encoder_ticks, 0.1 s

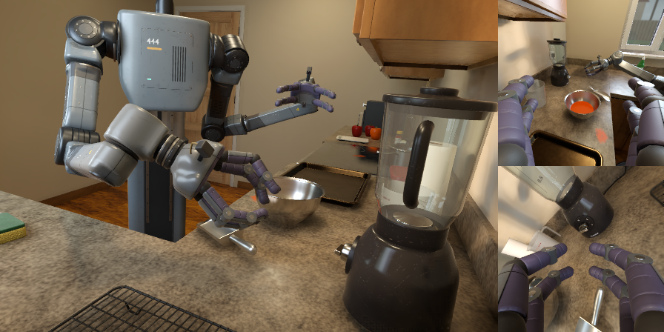R joints 27 6 -15 78 -117 64 -101, 739 85 149, 37 81 -45, 48 -58 -65, 35, tips 22 -31 174, 22 23 173, -22 23 173, -22 -23 173. L joints -35 -5 76 131 -62 92 -157, 288 426 321, 85 -51 -13, -51 -86 2, 151, tips 22 88 176, 22 -88 176, -22 -88 176, -22 88 176. Torso joints 759. Camera 1263 -165 372, -89 37 -25, 37 93 7
2350,2114,1878,2940,721,2778,894,35,22,-31,174,22,23,173,-22,23,173,-22,-23,173,1650,1992,2910,3534,1346,3097,264,151,22,88,176,22,-88,176,-22,-88,176,-22,88,176,759

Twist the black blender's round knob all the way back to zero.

2429,2058,1865,2783,721,2764,893,39,22,-34,176,22,34,176,-22,34,176,-22,-34,176,1650,1993,2910,3533,1346,3098,264,151,22,88,176,22,-88,176,-22,-88,176,-22,88,176,760
